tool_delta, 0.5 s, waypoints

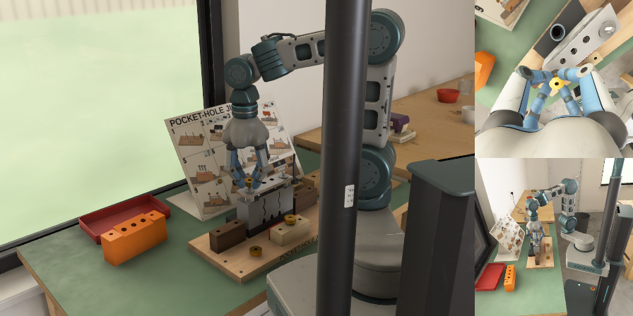R 7 456 994, 0 100 0, 65 0 -76, 24, tips 0 -16 156, 23 0 157, 0 27 157, -18 0 158. Base. Camera 609, -1 37 93, 100 4 0

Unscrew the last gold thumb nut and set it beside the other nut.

R438549504500500601485t500508496i483499492m499486494r515499492 B500500500
